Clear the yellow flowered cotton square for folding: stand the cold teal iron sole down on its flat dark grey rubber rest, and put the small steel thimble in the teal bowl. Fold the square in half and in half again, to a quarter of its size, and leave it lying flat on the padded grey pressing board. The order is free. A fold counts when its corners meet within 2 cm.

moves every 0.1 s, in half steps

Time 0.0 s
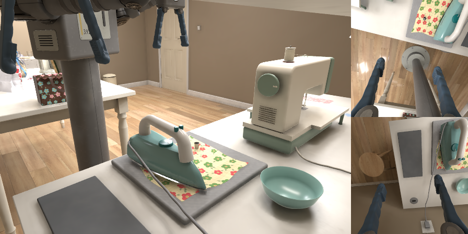C520 R455511343500600500572500570124e474470421 L497511470500600500429500430124e516440551

R500500500500500500497
R501502489494498503500
R504508475482496508493
R508510456469490515500
R513512443456484522497
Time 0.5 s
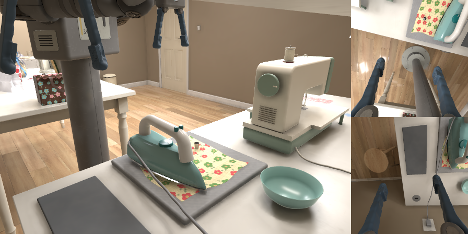C520 R456512339496599490570510571115e474476421 L497511470500600500429500430124e516440551

R521510436444472531500
R532508433434458542496
R542506439430448553500
R548506449433442561497e437694536
R551508461435438569500e418692533
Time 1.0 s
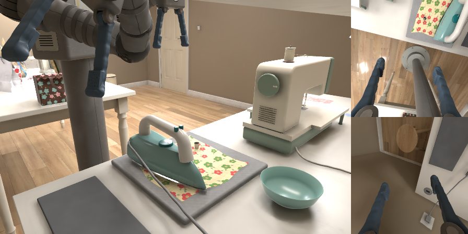C520 R462513327476581447537558572107e470506428 L497511470500600500428500430124e516440551

R553512470437434577497
R554514480438432585500
R554516484439432587496
R556516489440432590500
R557516492439432592497
